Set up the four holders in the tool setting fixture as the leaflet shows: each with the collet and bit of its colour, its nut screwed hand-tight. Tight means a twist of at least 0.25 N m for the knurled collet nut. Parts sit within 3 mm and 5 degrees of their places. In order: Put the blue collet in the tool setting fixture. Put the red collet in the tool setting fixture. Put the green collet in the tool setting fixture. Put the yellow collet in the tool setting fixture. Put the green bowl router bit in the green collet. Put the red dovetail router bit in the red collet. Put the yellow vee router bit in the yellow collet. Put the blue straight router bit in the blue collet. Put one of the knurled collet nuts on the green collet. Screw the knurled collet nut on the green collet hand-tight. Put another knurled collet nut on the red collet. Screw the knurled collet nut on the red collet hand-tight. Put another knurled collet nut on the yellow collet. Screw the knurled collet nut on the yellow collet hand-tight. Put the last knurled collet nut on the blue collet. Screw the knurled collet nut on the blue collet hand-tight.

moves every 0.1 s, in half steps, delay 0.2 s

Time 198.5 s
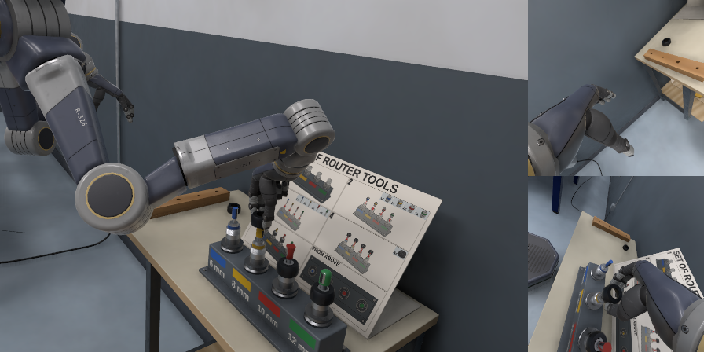C519 R509582427500600500469500595034t515521624i524571626m506570625r490543556l478542551e455558377 L386575561500600500411500454096t515512623i521394624m504394625r487393622l472396602e356578500

R496498500
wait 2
R498510502
R500524502t502519496
R498534502
R498538500
R498536500
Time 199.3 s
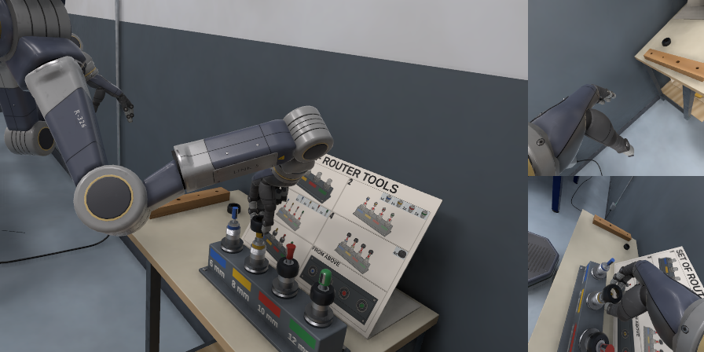C519 R509587427500600500469500595034t515521625i524571626m506570625r490543556l478542551e454559378 L386575561500600500411500454096t515512623i521394624m504394625r487393622l472396602e356578500

R498530500
R496524498
R496518498
R496510500
R496502500
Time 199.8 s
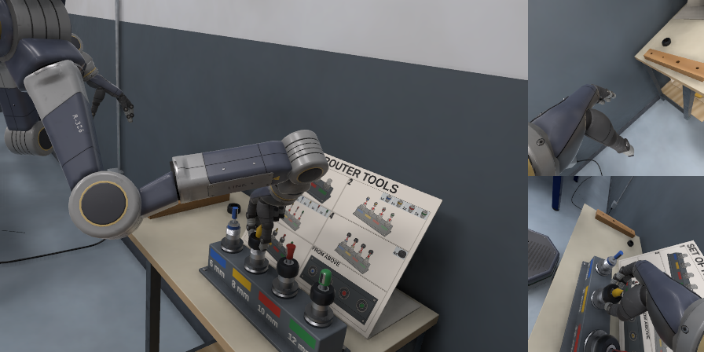C519 R509595427500600500469500595034t515521625i524571626m506570625r490543556l478542551e452562379 L386575561500600500411500454096t515512623i521394624m504394625r487393622l472396602e356578500

hold
hold
R496498500500546500500
R496498500500592500500t503517496i498490497m501493498
R494498498500608500500e403556525
R496498500500608500500i498491498
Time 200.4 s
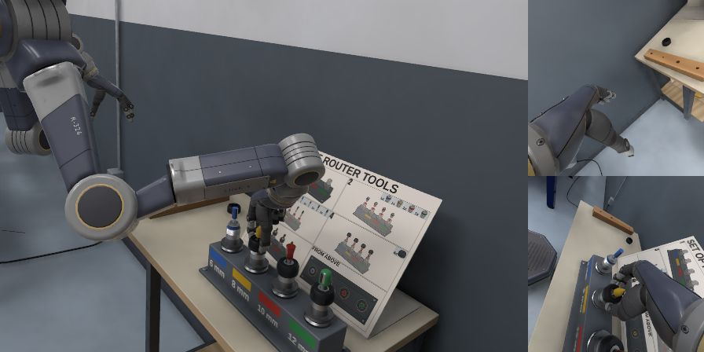C519 R509596427500600500492500600034t514521625i524570626m506570625r490543556l478542551e443568380 L386575561500600500411500454096t515512623i521394624m504394625r487393622l472396602e356578500

R496498500500610498500t505516497
R496498500500610498500
R496498502500610500500
R496498502500610500500
R494498502500608500500
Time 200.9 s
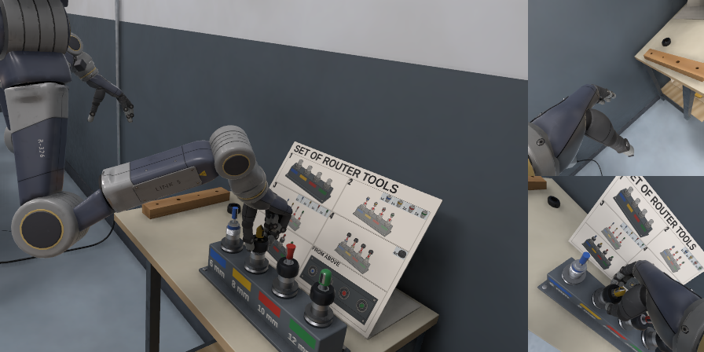C519 R509596427500600500581500559034t515521624i523571626m507570625r490543556l478542551e421578394 L386575561500600500411500454096t515512623i521394624m504394625r487393622l472396602e356578500

R494498502500604500500
R496500502500604498500e546492493
R496500502498606498500
R496498502498606500500
R498500502500606500500t503513497i499491498m499493498
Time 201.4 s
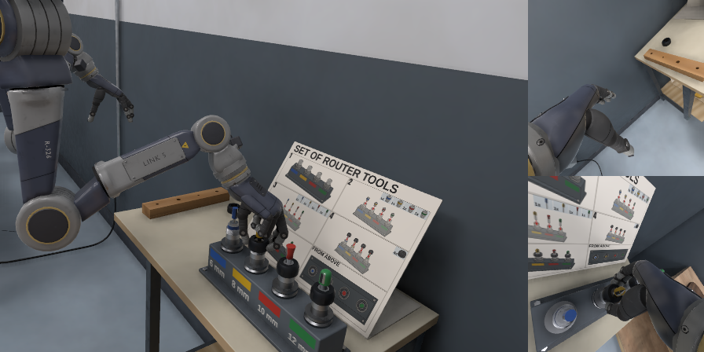C519 R509596427500600500593500464034t515522625i523571626m507571625r490543556l478542551e427577397 L386575561500600500411500454096t515512623i521394624m504394625r487393622l472396602e356578500

R498498502500582500500t501505499i500496499m500497499
R498498502500550500500t499500500i500501500m500501500
R498498502500530500500t500498500i500502500m501502500e522492525
R500496502500526500500t501497500i499503500m500503500e499502548
R500496500500526500500t501496500i500504500m500503500e485506567
